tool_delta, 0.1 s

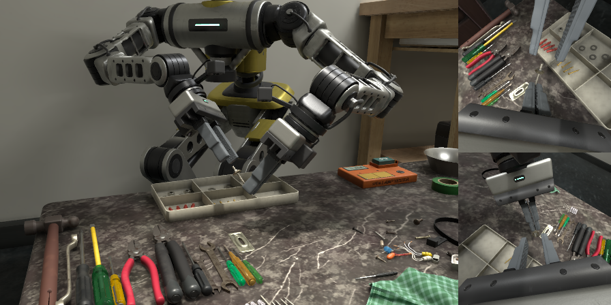R -4 200 694, 53 67 -52, -43 -32 -84, 27. L 41 243 653, -62 79 -2, 41 34 85, 2. Camera 739, 0 27 96, 100 0 0

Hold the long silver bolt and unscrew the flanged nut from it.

R500500500500500500500 L500500501500500500498
